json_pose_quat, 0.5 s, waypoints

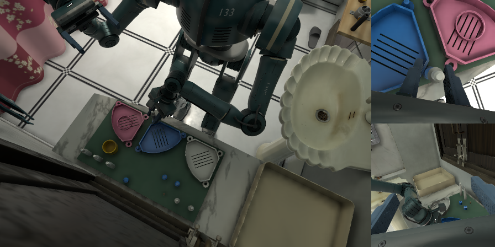R 368 -215 410, 30 95 -7, 95 -30 0, 110. L 404 -64 72, 45 -26 -86, -50 -87 0, 31. Base. Camera 655 178 899, -33 -13 -94, -45 89 3
{"right": {"position": [0.368, -0.215, 0.410], "rotation": [0.404, -0.591, -0.431, -0.549], "gripper": 0.110}, "left": {"position": [0.404, -0.064, 0.072], "rotation": [0.071, 0.931, -0.247, 0.258], "gripper": 0.031}, "base": [0.000, 0.000, 0.000]}

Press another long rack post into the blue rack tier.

{"right": {"position": [0.368, -0.215, 0.409]}, "left": {"position": [0.450, -0.065, 0.107], "rotation": [0.043, 0.951, -0.150, 0.268], "gripper": 0.041}}
